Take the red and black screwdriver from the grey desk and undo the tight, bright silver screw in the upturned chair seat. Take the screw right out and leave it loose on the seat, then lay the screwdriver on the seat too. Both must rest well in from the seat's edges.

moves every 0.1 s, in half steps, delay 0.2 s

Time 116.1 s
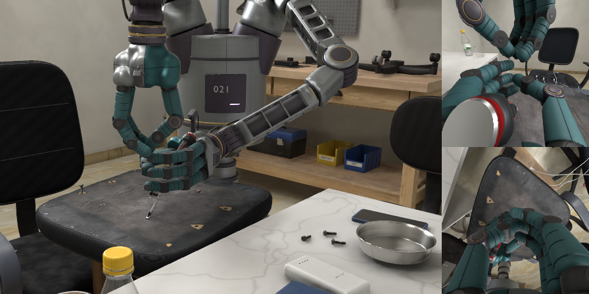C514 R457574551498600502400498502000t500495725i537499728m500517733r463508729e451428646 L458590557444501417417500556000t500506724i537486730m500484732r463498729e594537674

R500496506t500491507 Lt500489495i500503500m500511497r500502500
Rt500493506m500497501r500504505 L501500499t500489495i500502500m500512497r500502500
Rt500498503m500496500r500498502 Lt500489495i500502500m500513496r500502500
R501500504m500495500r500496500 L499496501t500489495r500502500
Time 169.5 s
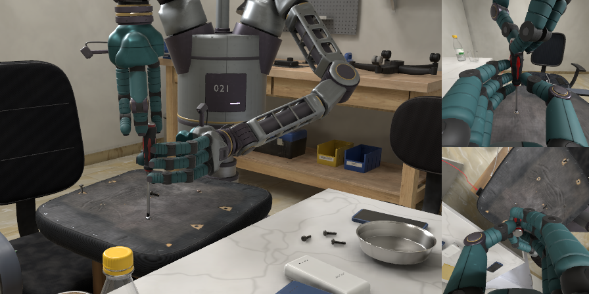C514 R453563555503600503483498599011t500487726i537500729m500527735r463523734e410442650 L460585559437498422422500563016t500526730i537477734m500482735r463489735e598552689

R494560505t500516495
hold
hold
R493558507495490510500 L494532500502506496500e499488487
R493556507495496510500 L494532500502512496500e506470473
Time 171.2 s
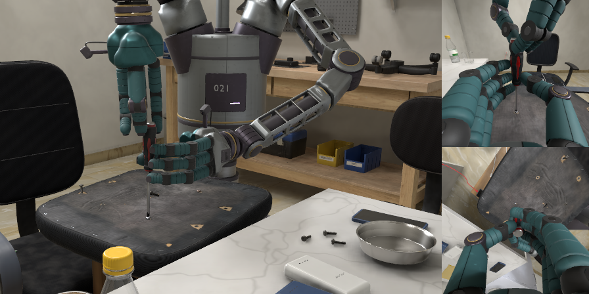C514 R453563556504600502494498600010t500489726i537500729m500526735r463525735e409440651 L460585558429497430430500571016t500526730i537477734m500482735r463489735e601537678

R497530511498508507500 L496524498503518495500
R495530510498508507500 L496524498503518495500
R497532508498502507500
L494524500503504495500
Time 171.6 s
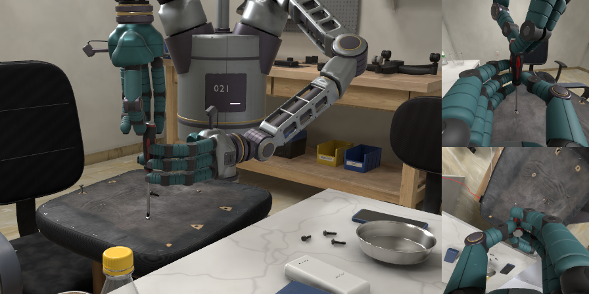C514 R452562556503600501509499600010t500488726i537500729m500526735r463525735e409437652 L460585558420497439439500580016t500526730i537477734m500482735r463489735e599524669

hold
hold
R498528507500500506500 L494522500503506497500
R500522508498508507500 L496520498503514497500
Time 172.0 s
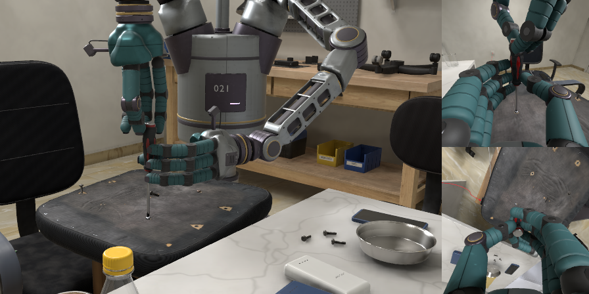C514 R452562557503600501512499599010t500488727i537500729m500526735r463525735e409437652 L460585558418498442442500582016t500526730i537477734m500482735r463489735e599523668

R500518508498512507500 L495518497502518496500
R500516508500514506500 L497516497502518496500
R500516508500514506500 L496516498502518496500
R500516508500512506500 L496516498502516496500
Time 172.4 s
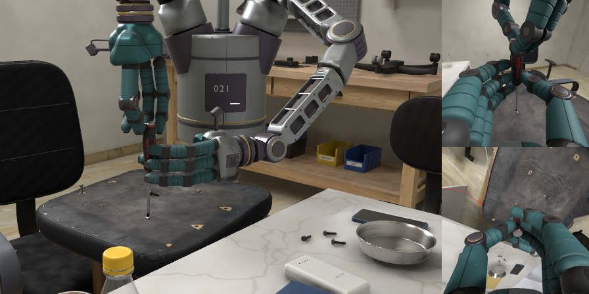C514 R452562557502600500526500597010t500487727i537500729m500526735r463525735e409434653 L460585557412498452452500588016t500526730i537477734m500482735r463489735e593515662

R498516507501506504500 L494514500502510496500
hold
R500516506501496504500
R503516506
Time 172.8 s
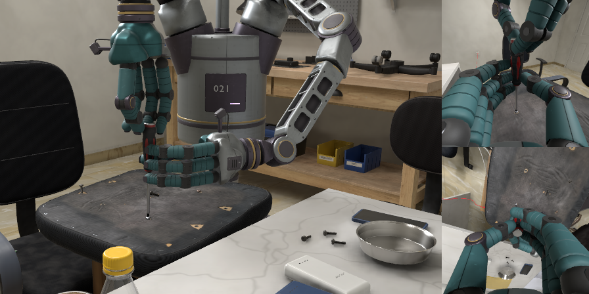C514 R452562557502600499533500594010t500487728i537500729m500525735r463524735e409433653 L460585557409498459459500591016t500527730i537477734m500482735r463489735e588512659

hold
R503512506501502504500 L496512501501506499500
R501508507501508504500 L497510500501510499500
R501506507501512504500 L496510498500512497500
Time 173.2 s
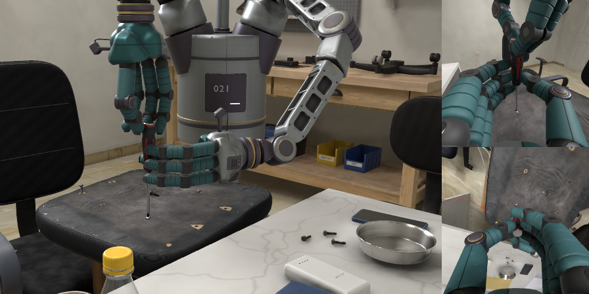C514 R452562558502600499534500594010t500487728i537500729m500525735r463524735e409432654 L460585557409499459459500591016t500527730i537477734m500482735r463489735e588511659

R501506507500512503500 L494508500500512497500
hold
R503506506
R504506504503498503500
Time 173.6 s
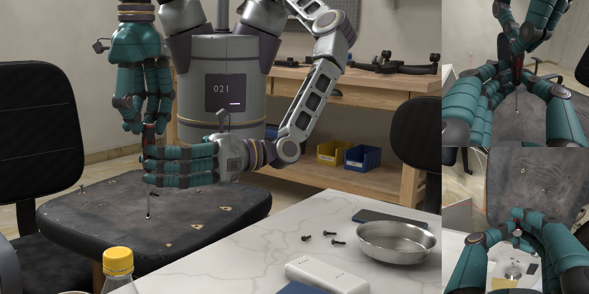C514 R452562558501600498543501590010t500486728i537500729m500525735r463524736e410431654 L460585557405499467467500595016t500527730i537477734m500482735r463489735e583510657

L497508503
hold
L496508504501502499500
R503504506500504503500 L496506501501506499500
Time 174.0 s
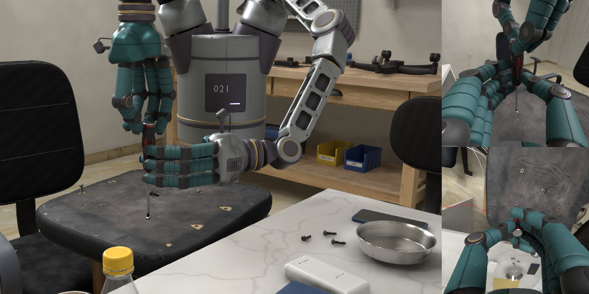C514 R452562558501600499543500590010t500486728i537500729m500525735r463524736e410431654 L460585557406499467467500594016t500527730i537477734m500482735r463489735e583510657

R503502506500508503500 L496504501499508499500
hold
L494504503501502499500
R501502504501500501500
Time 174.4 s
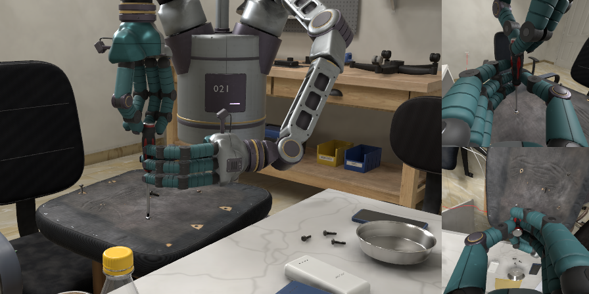C514 R452562558500600499546501589010t500486728i537500729m500524735r463524736e410430654 L460585557404499471471500596016t500527730i537478734m500482734r463489735e580510656

hold
Rt500515493m500491496r500485495
R504500504t500505498m500497499r500495499 L497506503
Rt500499500i500501500m500501500r500501500
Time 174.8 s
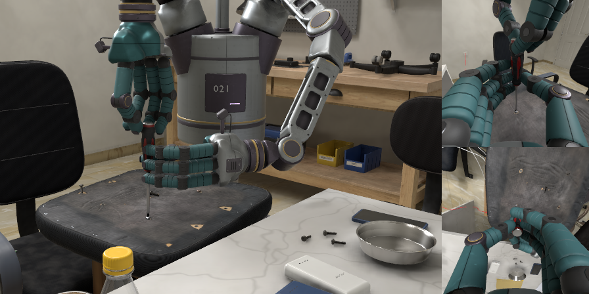C514 R452562558500600499547501589011t500486728i537500729m500524735r463524736e410430654 L460585557404500471471500596016t500527730i537478734m500482734r463489735e580510656

Rt500499500i500502500m500501500r500501500
R504498504501504501500t500498500i500503500m500502500r500502500
R505494506503528500500t500498500i500503500m500503500r500502500
R508492509503554500500t500494500i500509501m500506499r500505499
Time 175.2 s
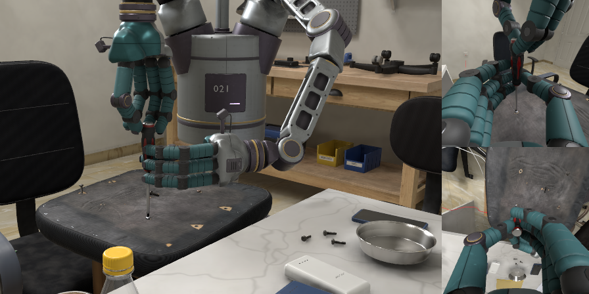C514 R452562559500600499548501588015t500483729i537501729m500526735r463526736e411430654 L460585556404499471471500596016t500527731i537478734m500482734r463489735e580510656

R509492510503568500500t500485502i500523504m500510500r500509499e519498494
R511494512501570501500t500477502i500529505m500512500r500511499e517496495
R508496509501570501500t500478502i500524504m500507500r500506500
R508496506500564500500t500490501i500514502m500501500r500502500
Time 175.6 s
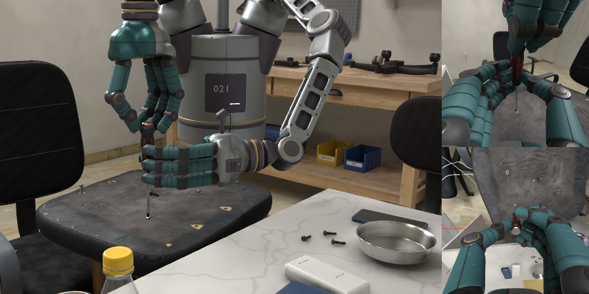C514 R453561560500600501583500556038t500470731i537521733m500535735r463534735e414427654 L460585556404500471471500596016t500527731i537478734m500482734r463489735e580510656

R504496504500538500500t500499501
R501496504500512500500t500503500i500503500m500497499
Rt500503500
Ri500501500
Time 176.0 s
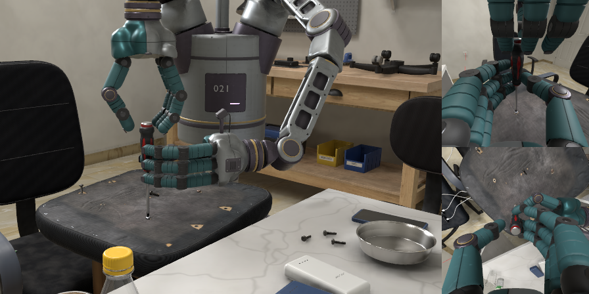C514 R454561561500600500596500528049t500460732i537535734m500537735r463536735e416424654 L459585556404500471471500596016t500527731i537478734m500482734r463489735e580510656

hold
hold
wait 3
R500498500t500505500i500496500m500496500r500494499
hold
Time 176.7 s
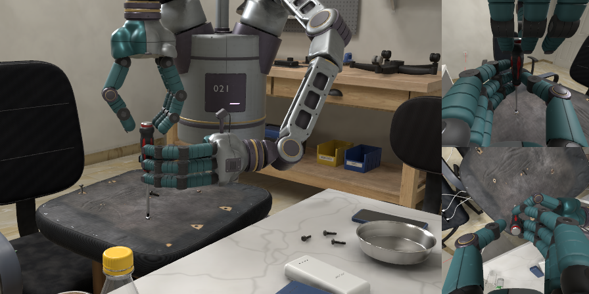C514 R454561561500600501596500529046t500461732i537535734m500535734r463536735e416424654 L459585556404500471471500596016t500527731i537478734m500482734r463489735e580510656

Rt500505500i500496500m500496500
Rt500505500i500496500m500496500r500495500
Rt500505500i500496500m500496500
Rt500505500i500496500m500496500r500496500
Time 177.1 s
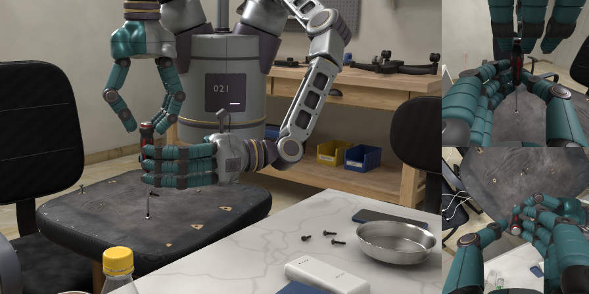C514 R454561561500600501596500529036t500467732i537531734m500531734r463530734e416425654 L459585556404500471471500596016t500527731i537478734m500482734r463489735e580510656

Rt500505500i500496500m500496500r500496500
Rt500505500i500496500m500496500r500496500
Rt500505500i500496500m500496500r500496500
Rt500505500i500496500m500496500r500496500
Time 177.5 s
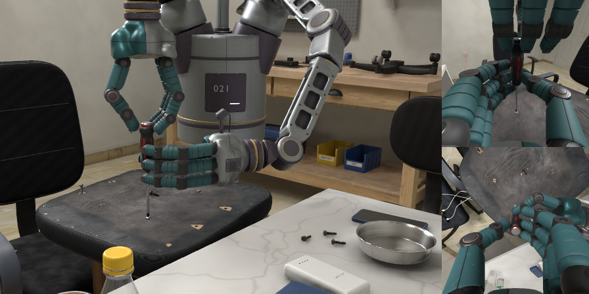C514 R454561561500600501596500529025t500473732i537526734m500526734r463525734e416425654 L459585556404500471471500596016t500527731i537478734m500482734r463489735e580510656

Rt500505500i500496500m500496500r500496500
Rt500505500i500496500m500501500r500496500
Rt500499500i500496500m500501500r500496500 L501508504
Rt500499500i500496500r500501500 L501510504
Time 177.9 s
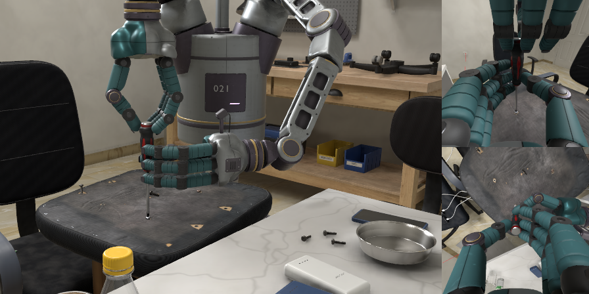C514 R454561561500600501596500529019t500477732i537521734m500524735r463521735e416425654 L459585556404500471471500596016t500527731i537478734m500482734r463489735e580510656

Ri500496500 L500512506
R500498500i500496500r500501500 L500514506
Ri500496500 L501516504
Ri500496500
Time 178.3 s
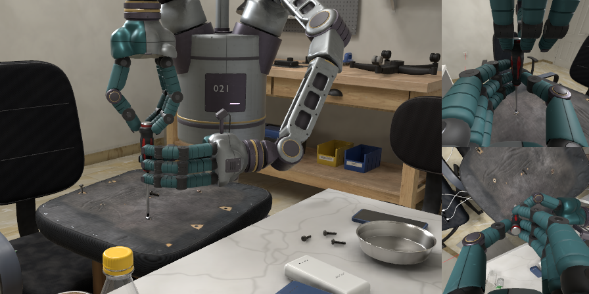C514 R454561561500600501596500529020t500476732i537517734m500525735r463522735e416425654 L459585556404499471471500596016t500527731i537478734m500482734r463489735e579510656

Ri500496500
Ri500496500
Rt500501500i500499500r500499500
Rt500509496i500497498m500496498r500495498
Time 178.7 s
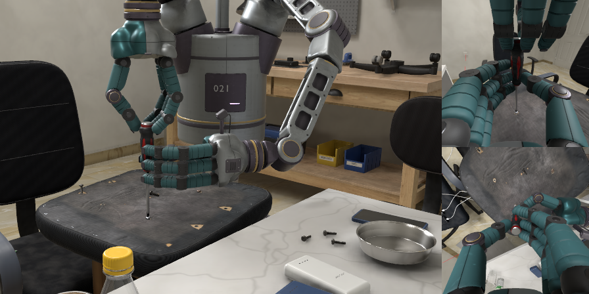C514 R454561561500600501596500529020t500476732i537512734m500525735r463522735e416425654 L459585556404499471471500596016t500527731i537478734m500482734r463489735e579510656

Rt500519492i500493496m500491497r500490496 L500518506
Rt500527487i500488494m500486495r500485494 L500520506
Rt500523489 L500522506
Rt500521490i500494498m500487495r500484494
R501496501m500486496 L498524507
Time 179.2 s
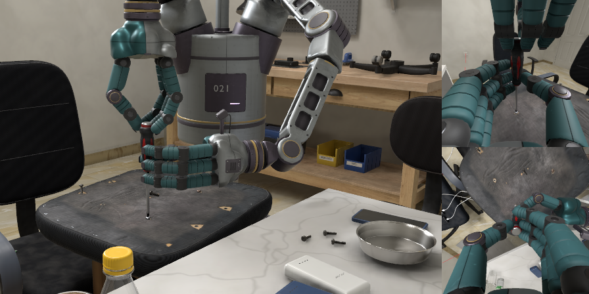C514 R454561561500600501596500529012t500483730i537503730m500523733r463521734e416425654 L460585556404499471471500596016t500527731i537477734m500482734r463489735e579511656

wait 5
R500496500
hold
hold
Rt500514494m500490497r500488496
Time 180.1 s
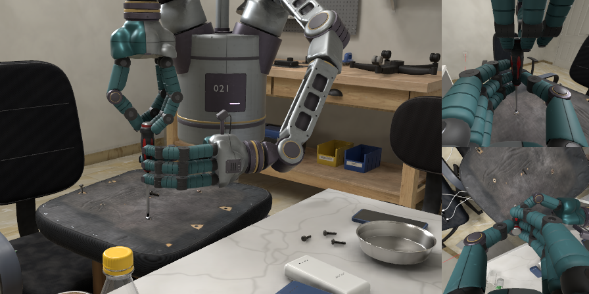C514 R454561561500600501596500529012t500482730i537499729m500522734r463521734e416425654 L460585556404499471471500596016t500527731i537477734m500482734r463489735e579511656

Rt500504498m500497499r500497499
Rt500499500i500501500m500501500r500501500
Rt500499500i500502500m500501500r500501500
Rt500499500i500503500m500502500r500502500
Rt500498500i500503501m500503500r500502500
Rt500493500i500511502m500507500r500507500
Rt500489501i500520504r500508500
Rt500488501i500521504m500504500r500505500
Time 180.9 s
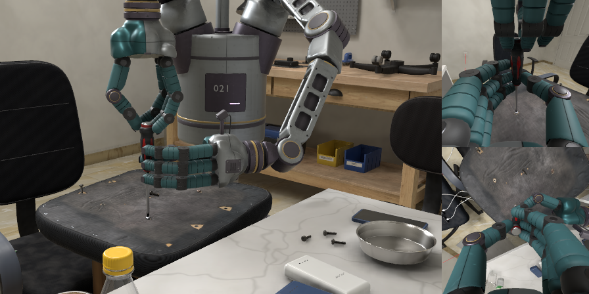C514 R454561561500600500596500529020t500478730i537504729m500526734r463525735e416425654 L459585556404499471471500596016t500527731i537477734m500482734r463489735e579511656

R500498500t500494501i500516503m500499500r500500499
Ri500509502r500498500
hold
Rt500501501
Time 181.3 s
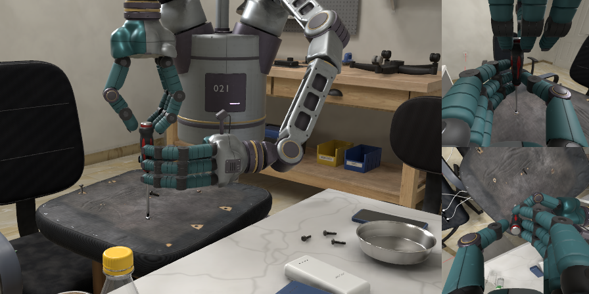C514 R454561561500600501596500529032t500469731i537525734m500529734r463529734e416425654 L459585556404499471471500596016t500527731i537478734m500482734r463489735e579511656

R501498499
R503498497
R503498497
hold
hold
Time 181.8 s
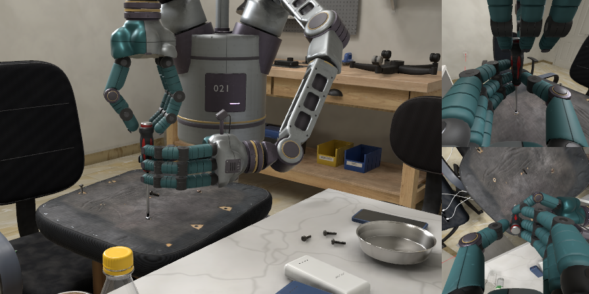C514 R455561560500600501596500529030t500469732i537527734m500528734r463528735e416426654 L459585556404499471471500596016t500527731i537478734m500482734r463489735e579511656

Rt500501500m500501501
Rt500506500i500496501m500496501r500495500
Ri500496500
R500498500t500506500i500495500m500494500r500495500
Rt500500499i500494500m500494500r500495500
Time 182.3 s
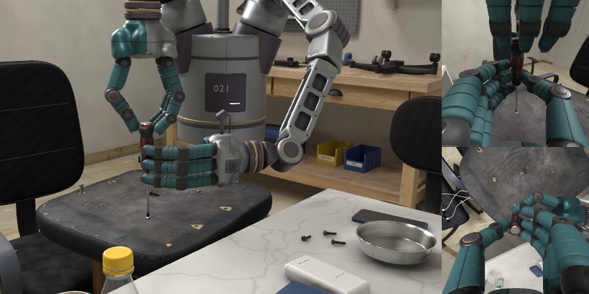C514 R455561560500600501596500529025t500473732i537525735m500526735r463525735e416425654 L459585556404499471471500596016t500527731i537478734m500482734r463489735e579511656

Rm500498499r500495500
R500498500i500495500m500499499r500495500
Ri500494500r500495500
Rr500495500
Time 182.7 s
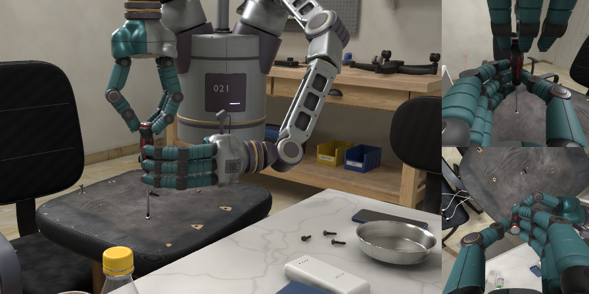C514 R455561560500600501596500529023t500473732i537519735m500524735r463519735e417426654 L459585556404499471471500596016t500527731i537477734m500482734r463489735e579511656

Ri500495500r500495500
Rt500499501i500494500r500499500
Ri500499499r500499499
Rt500504499i500499499m500497499r500497499
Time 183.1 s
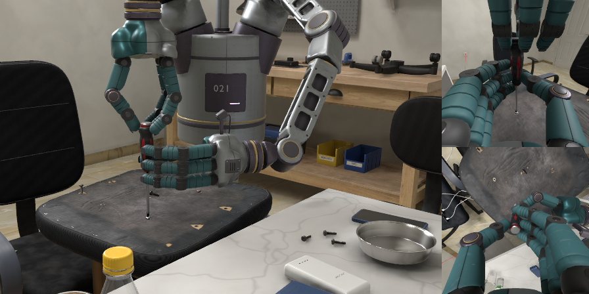C514 R455561560500600501596500529024t500472732i537513735m500524735r463516735e417426654 L459585556404499471471500596016t500527731i537477734m500482734r463489735e579511656

Rt500510496i500498498m500495498r500494498 L503524506
Rt500511496i500496498m500494498r500494498
Rt500507497i500498499m500495498r500495498
Rt500506498i500499500m500495499r500494498
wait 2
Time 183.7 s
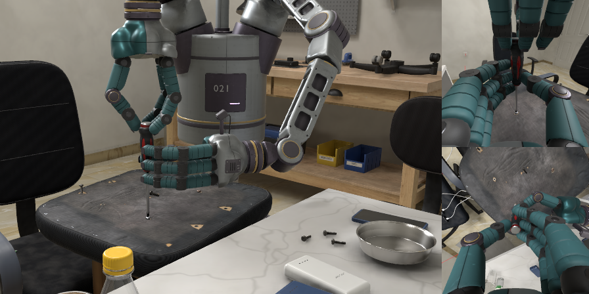C514 R455561560500600501596500529020t500475731i537508733m500523735r463515735e416426654 L459585556404499471471500596016t500527731i537477734m500482734r463489735e578511656

Ri500499500
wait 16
Rt500511496i500497499m500492497r500491497 L501526507
Rt500516494i500495498m500489497r500489496
Rt500517494i500495498r500489496 L501528507
R500500500t500518493i500496498m500488496r500488495
Rt500520491i500496498m500486495r500486494 L501530507
R500502500t500522490i500496498m500485494r500485494
Rt500523490i500496499m500484494r500484494
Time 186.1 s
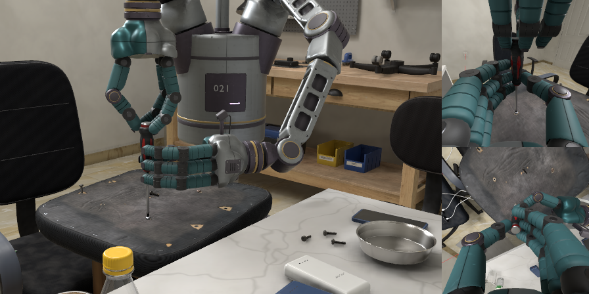C514 R455561560500600500596500529018t500477731i537503731m500523735r463514735e416426653 L459585556404499471471500596016t500527731i537477734m500482734r463489735e578512656

Rt500523490i500497499m500483494r500483493
hold
hold
R499504501501492501500 L501530507500492497500
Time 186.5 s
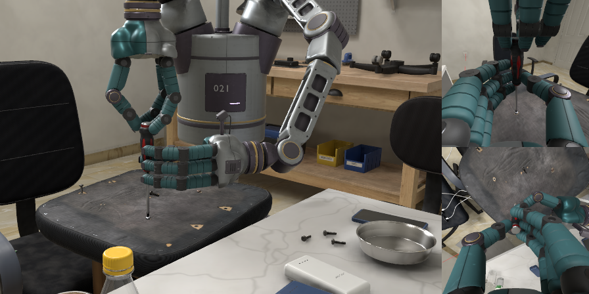C514 R455561560500600500596500529017t500477730i537499729m500523735r463514735e416426653 L459585556404498471471500596016t500527730i537477734m500482734r463489735e578512656

R497504500501482501500 L501530510500484497500
R499506501501476501500 L501530510500480497500
R499506501500478500500 L501528510500482497500
R499506501500486500500 L501528510502490496500
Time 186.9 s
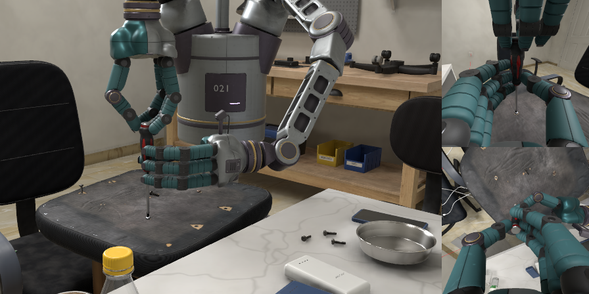C514 R454561560500600501592500539017t500477730i537499729m500522735r463513734e416427653 L459586556407498462462500593016t500527730i537477734m500482735r463489735e585512658

hold
L503528506500500497500
hold
hold
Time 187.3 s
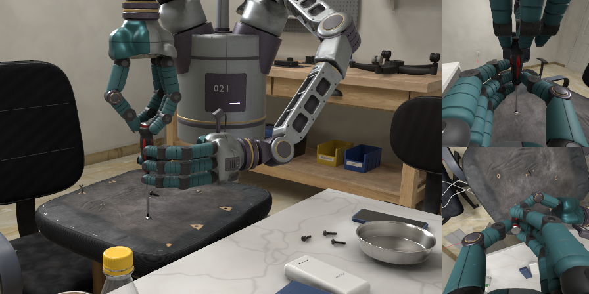C514 R454561560500600501590499544017t500478730i537499729m500523735r463513734e415427653 L459586557409498458458500591016t500526730i537477734m500482735r463489735e588513659

R499508501500486503500 L502530509502490496500
R497512500500474503500 L501530510502480496500
R499512501501470501500 L501530513502478496500
R496514501500470500500 L501528513500480497500
